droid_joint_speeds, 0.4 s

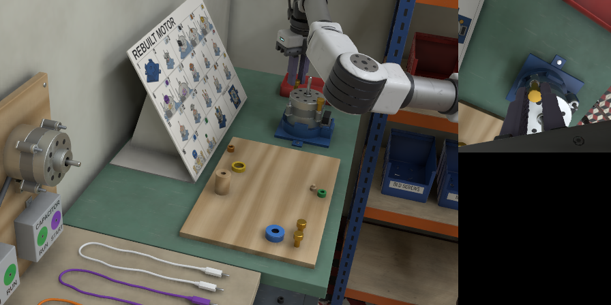R joints -31 98 78 107 79 99 155, 671 -183 116, 0 0 -100, -80 -60 0, 17. Torso joints 588. Camera 635 1193 737, 11 -84 -53, -98 -18 8

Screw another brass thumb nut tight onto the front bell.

[-0.03, 0.17, 0.12, 0.00, -0.12, -0.17, -2.02, 0.71, 0.000]
